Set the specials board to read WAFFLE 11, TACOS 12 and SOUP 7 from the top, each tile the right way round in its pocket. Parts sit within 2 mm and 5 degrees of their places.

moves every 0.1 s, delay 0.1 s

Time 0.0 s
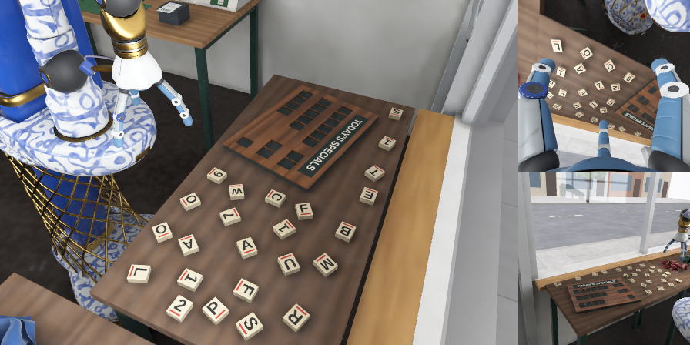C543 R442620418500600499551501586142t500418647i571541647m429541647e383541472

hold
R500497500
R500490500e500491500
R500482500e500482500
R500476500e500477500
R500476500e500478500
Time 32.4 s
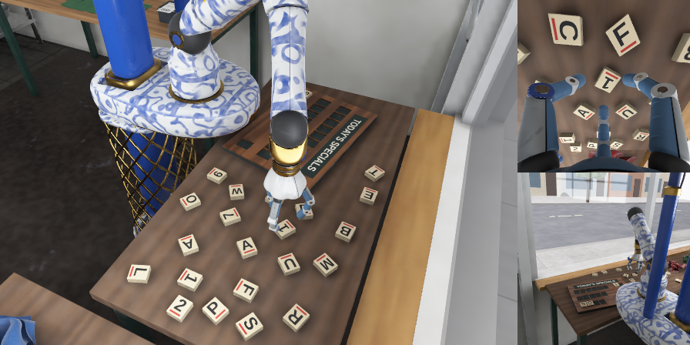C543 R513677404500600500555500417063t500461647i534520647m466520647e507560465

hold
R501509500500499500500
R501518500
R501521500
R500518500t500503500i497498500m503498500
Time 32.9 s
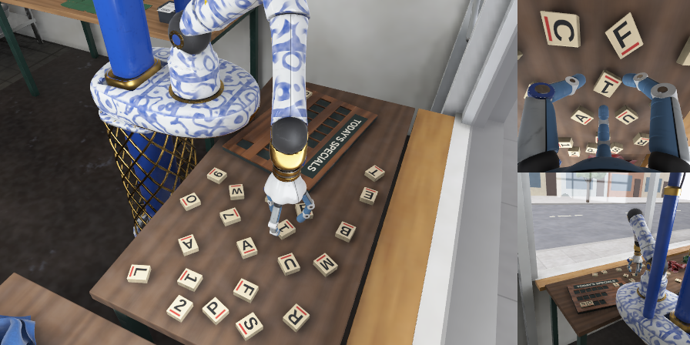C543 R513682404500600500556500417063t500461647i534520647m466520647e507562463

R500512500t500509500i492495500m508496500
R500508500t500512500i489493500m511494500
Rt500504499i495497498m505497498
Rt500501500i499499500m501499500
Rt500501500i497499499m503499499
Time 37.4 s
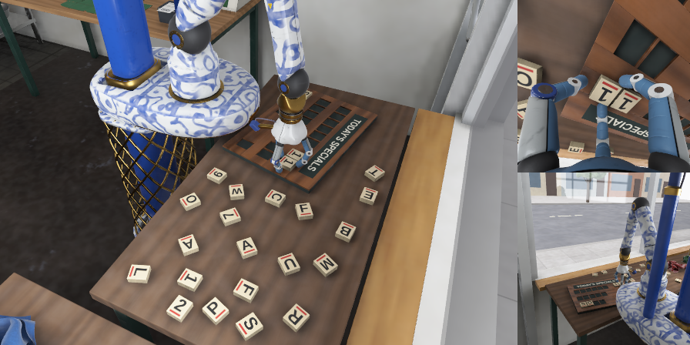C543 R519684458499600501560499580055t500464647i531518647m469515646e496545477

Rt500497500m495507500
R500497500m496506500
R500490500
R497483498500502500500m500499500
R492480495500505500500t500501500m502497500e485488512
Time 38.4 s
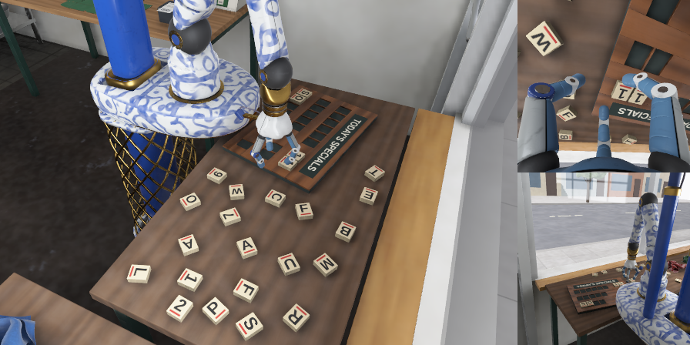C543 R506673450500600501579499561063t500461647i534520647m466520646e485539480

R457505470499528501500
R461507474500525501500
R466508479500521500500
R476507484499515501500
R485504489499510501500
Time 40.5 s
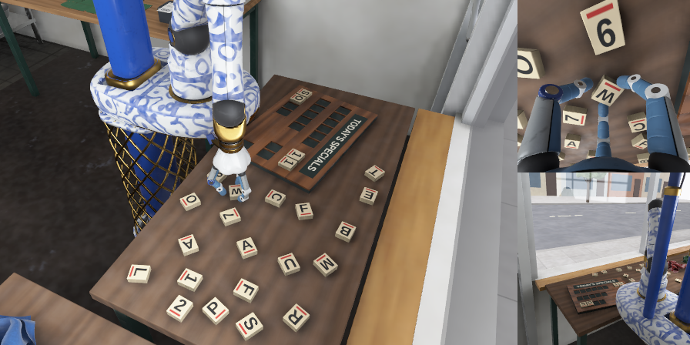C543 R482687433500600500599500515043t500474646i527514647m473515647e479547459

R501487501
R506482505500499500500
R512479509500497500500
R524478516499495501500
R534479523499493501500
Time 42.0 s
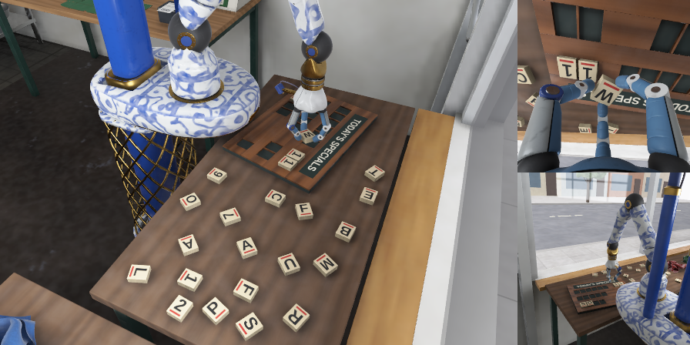C543 R534672475498600493585506553040t500476645i527513646m473513646e498541501

R541503553499488499500e515512532
R539503555499488499500
R537504555499488499500
R535505554499488500500
R530504548499490500500
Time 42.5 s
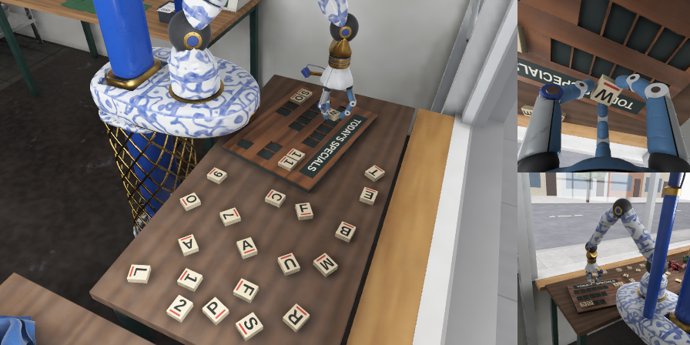C543 R556673503499599490571508570040t500476645i527513646m473513646e506548518

R524504540499492499500
R517503527499494499500
R511501517500496499500
R505500508
hold
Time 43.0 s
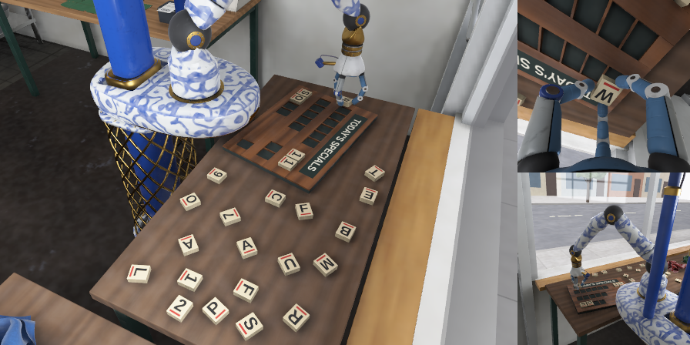C543 R568675522501599487561509579040t500476645i527513646m473513646e511554527

R500500500
hold
hold
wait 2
R499510501500499500500
R499520501501499500500
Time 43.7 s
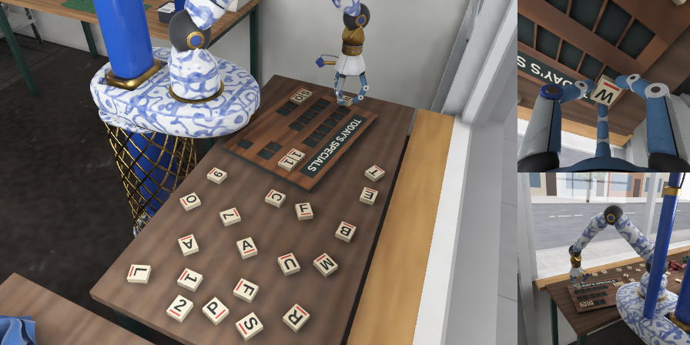C543 R568675522502599488561509579040t500476645i527513646m473513646e511554527

R499520501
R499512500
R499506500
R500502501
R500500503
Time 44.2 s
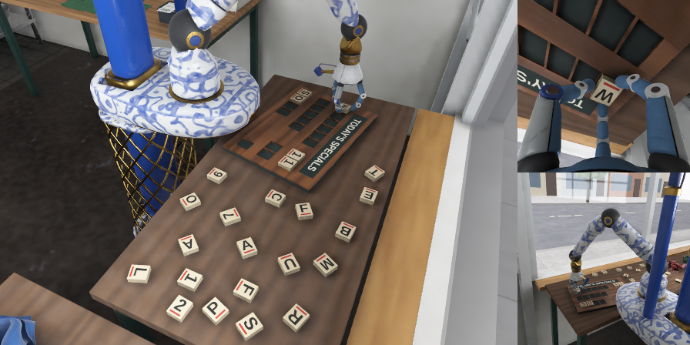C543 R568683523502599489560508579040t500476645i527513646m473513646e514558528

R499500504501500500500
R499501502505500501500
R500503500508500501500
R500503498509499501500t500496501i499501500m505501500
R500502497507499501500t500490501i504505500m499504500
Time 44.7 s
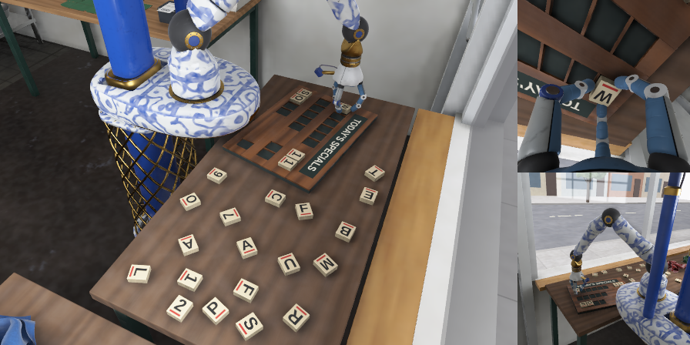C543 R568684524501600496560503580040t500476645i525512645m471512646e515558524

R500501498504500501500t500486501i508507501m495506500
Rt500488501i508507501m495507501
Rm495507501
Rm495506501
Ri501500500m495506501
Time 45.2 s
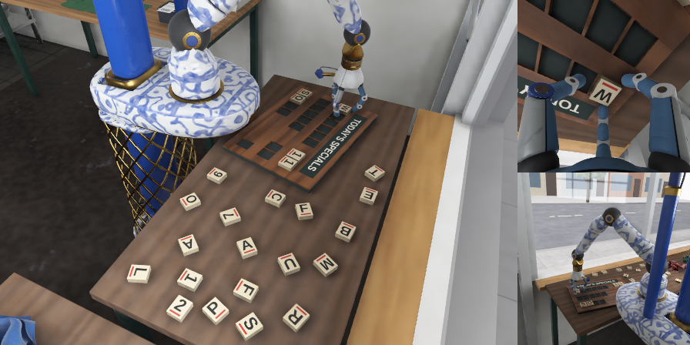C543 R568684523500600501560499580061t500461647i534520647m468518646e517558519

hold
R500496500m496504501
R500489499
R497483495500504500500m500500501
R493480488500509500500m502498500
R487482477500518500500m502497500
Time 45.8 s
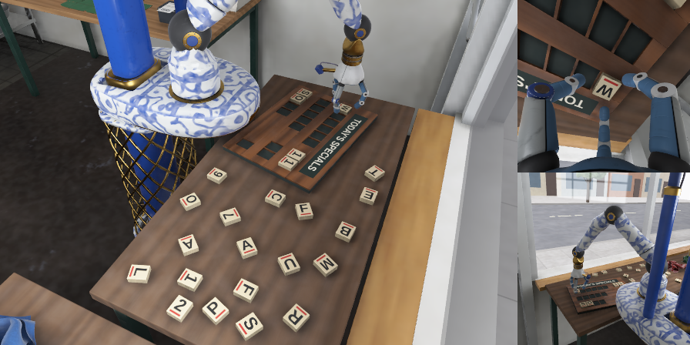C543 R567679522500600501563499578065t500461647i534519647m464522647e514556518

R481487466500527500500e485485494
R475492454500536501500
R470495446500542501500m501499500
R468496441499545501500
R467496441499546501500
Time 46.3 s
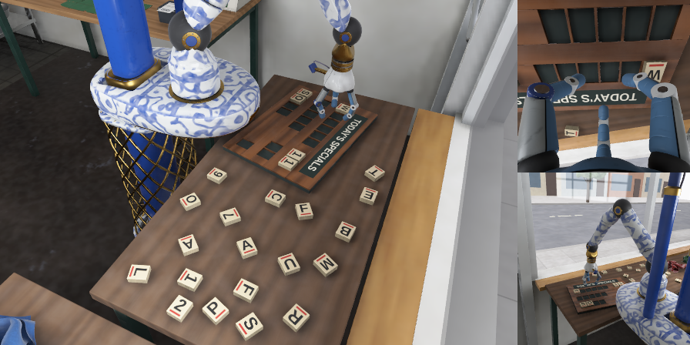C543 R555674500501600502596499529063t500461647i534519647m466520647e507547513

R467497442499546501500
R467498442499546501500
R468499442499546501500
R467499441500546500500e500501482
R467500441500545500500e503503481
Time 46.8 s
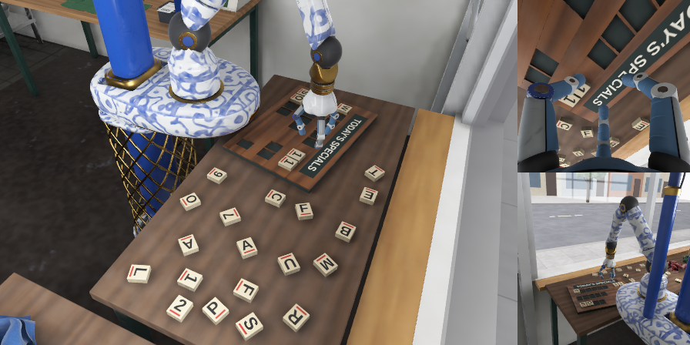C543 R537672469501600501585500447062t500461647i534519647m466519647e502544503

R467501442499545501500e505506479
R468501441499546501500e507509476
R468502441499546501500
R467503441499546501500
R467503441500546501500
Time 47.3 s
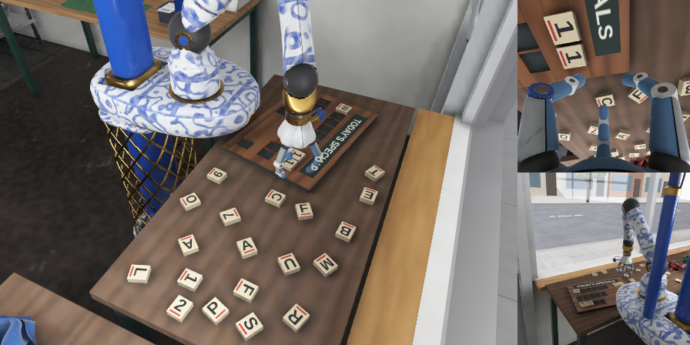C543 R520673438500600500517500401062t500461647i534519647m466519647e505547490

R467504441500546500500
R468505442499545500500
R467505442499546500500
R468505443499545500500e507531463
R471505448499540500500
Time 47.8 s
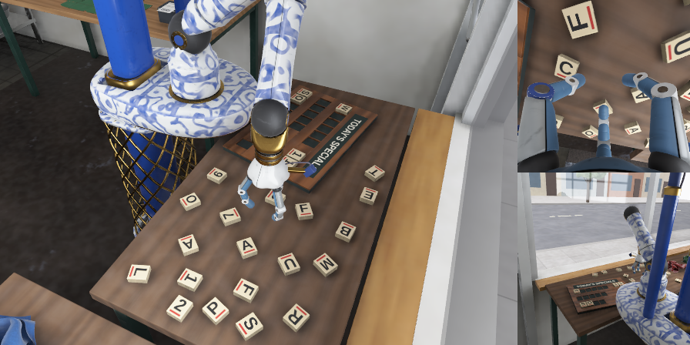C543 R502675407500600501437501423062t500461647i534519647m466519647e510559471

R476504457499534500500
R483503469499525500500
R489502480500516500500
R495501490500508500500
R498500496
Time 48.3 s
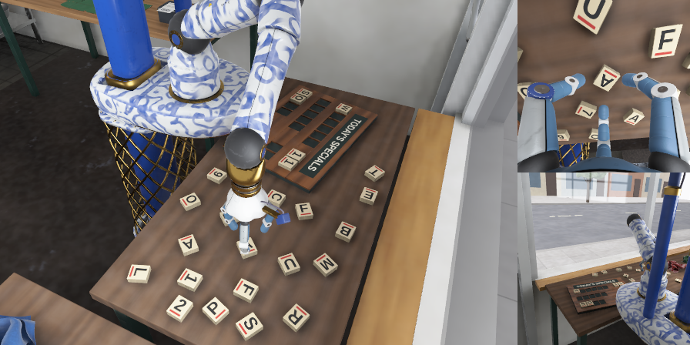C543 R492677390500600501408500461062t500461647i534519647m466519647e510571457

hold
hold
R503510502
R506519503
R505521502
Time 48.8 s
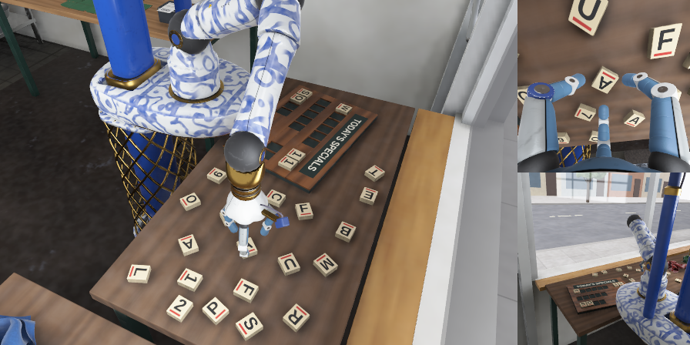C543 R493680390500600500408500462062t500461647i534519647m466519647e510573456

R502517501499500500500t500503500i498499500m503498500
R500513500t500508500i493496500m508496500
R500508500t500512500i490494500m511494500
R500504500t500502499i498499499m503498499
Rt500504498i494497498m507496497
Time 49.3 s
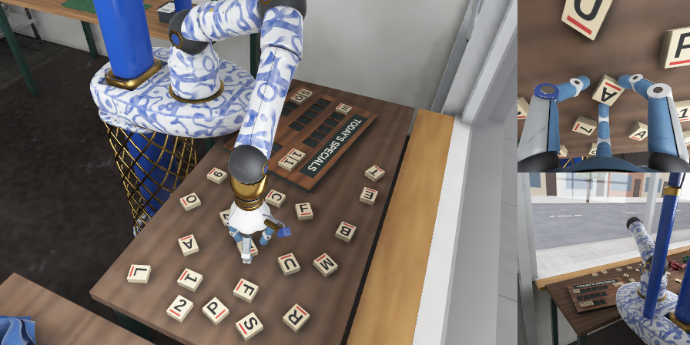C543 R494687390500600500408500462047t500470647i528516647m473516647e511577454

Rt500503499i493497498m507496497
hold
hold
R500493500
R500486501500499500500
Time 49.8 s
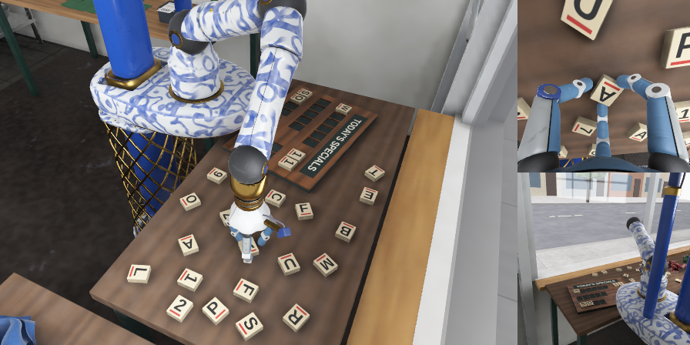C543 R494687390500600500408500462042t500473645i528514646m474512646e511577454

R503481506500495500500e502489511
R508479513501488500500
R514477526501478500500
R520478537501469500500
R526484549502460500500
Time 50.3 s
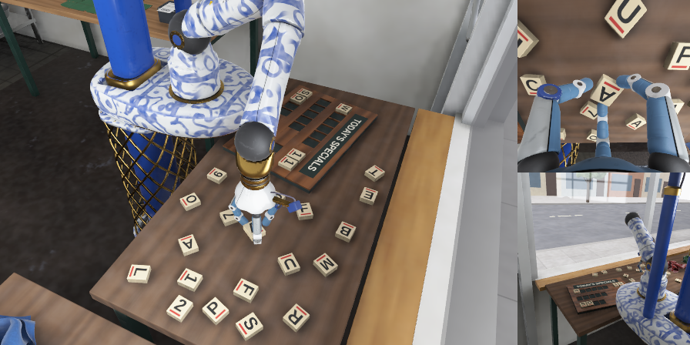C543 R498677398500600500419500441042t500473645i528514646m474512646e511569461

R531491557502452501500
R533495560502449501500
R533495561502449501500
R533496561502449502500e495481538
R533497561502449502500e496485537
